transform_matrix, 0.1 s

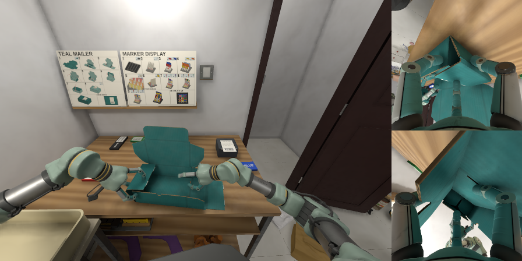R 545 -67 49, 49 69 -54, -86 47 -19, 69, tips 0 -43 145, 37 21 146, -37 22 146. L 518 158 77, 24 -41 -88, 52 82 -23, 63, tips 0 38 146, 34 -19 146, -36 -21 146. Base. Head -12 30. Camera 111 -18 562, 84 -18 -50, -21 -98 0
right matrix: -0.121 -0.865 0.487 0.545 -0.554 0.466 0.690 -0.067 -0.824 -0.186 -0.536 0.049; gripper: 0.069; thumb: 0.000 -0.043 0.145; index: 0.037 0.021 0.146; middle: -0.037 0.022 0.146
left matrix: -0.819 0.519 0.245 0.518 0.400 0.822 -0.406 0.158 -0.412 -0.235 -0.881 0.077; gripper: 0.063; thumb: 0.000 0.038 0.146; index: 0.034 -0.019 0.146; middle: -0.036 -0.021 0.146
base: 0.000 0.000 0.000
head: -0.211 0.528

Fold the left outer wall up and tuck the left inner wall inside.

right matrix: -0.118 -0.864 0.490 0.543 -0.548 0.468 0.693 -0.067 -0.828 -0.186 -0.529 0.034; gripper: 0.085; thumb: 0.000 -0.039 0.144; index: 0.064 0.028 0.143
left matrix: -0.819 0.520 0.245 0.519 0.400 0.822 -0.406 0.158 -0.412 -0.234 -0.880 0.077; gripper: 0.072; thumb: 0.000 0.044 0.147; index: 0.038 -0.022 0.147; middle: -0.038 -0.022 0.146
